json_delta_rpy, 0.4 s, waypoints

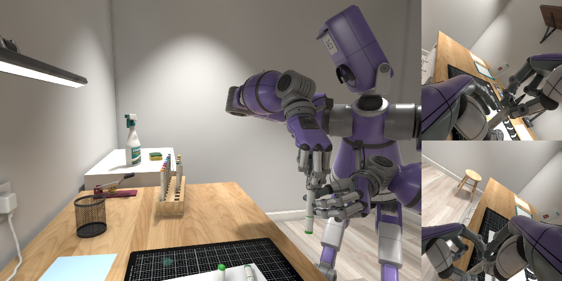R 583 -73 208, -1 -3 -100, 83 56 -3, 5, tips 15 35 124, 24 55 126, 6 55 125, -10 42 56. L 579 -67 164, 53 -81 -24, -83 -56 3, 34, tips 15 -22 124, 24 -71 126, 6 -71 125, -10 -40 64. Camera 1106 33 361, -82 -56 -13, -57 82 0

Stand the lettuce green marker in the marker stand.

{"right": {"position": {"x": -0.1, "y": -5.1, "z": -0.1}, "rotation": {"roll": 0.0, "pitch": 0.0, "yaw": -0.5}, "grip": 0.00, "thumb": {"thumb_x": 1.7, "thumb_y": 16.2, "thumb_z": -5.7}, "index": {"index_x": -2.0, "index_y": -9.0, "index_z": -3.4}, "middle": {"middle_x": -0.4, "middle_y": -7.9, "middle_z": -3.9}, "ring": {"ring_x": 0.0, "ring_y": 0.0, "ring_z": -0.1}}, "left": {"position": {"x": -11.5, "y": 17.8, "z": 4.8}, "grip": 0.35, "thumb": {"thumb_x": 0.2, "thumb_y": -0.9, "thumb_z": 0.1}, "index": {"index_x": 0.1, "index_y": -0.2, "index_z": 0.0}, "middle": {"middle_x": 0.0, "middle_y": -0.1, "middle_z": 0.0}, "ring": {"ring_x": 0.2, "ring_y": -0.2, "ring_z": 1.4}}}
